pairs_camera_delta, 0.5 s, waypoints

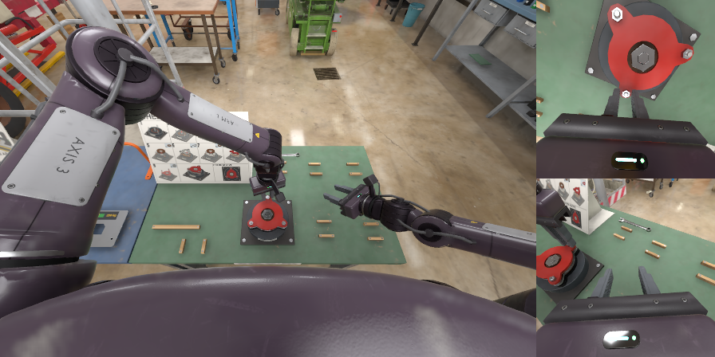R 225 48 647, -50 -22 84, 79 -52 33, 46. L -2 65 691, 0 54 84, -94 28 -18, 20. Base. Head 0 57. Camera 708, 0 -54 -84

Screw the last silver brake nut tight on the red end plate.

R: position x=+0 y=+0 z=+0 rotation rx=+0.0 ry=+0.0 rz=+0.0 | L: position x=+0 y=+1 z=+0 rotation rx=-0.1 ry=-9.1 rz=-14.0 | base forward=+0 left=+0 turn_left=+0.0
